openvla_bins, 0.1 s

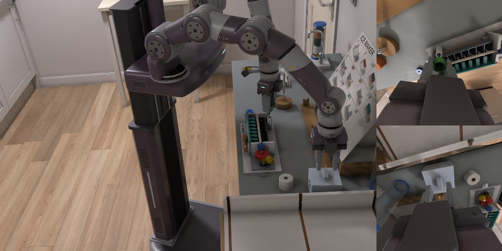R 415 117 1333, 11 82 55, -99 3 15, 36. L 300 -71 1648, 10 82 57, -56 52 -65, 31. Base. Camera 993, -11 -83 -55

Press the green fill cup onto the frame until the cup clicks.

128 128 128 128 128 128 98 128 129 129 128 128 128 0 128 128 128
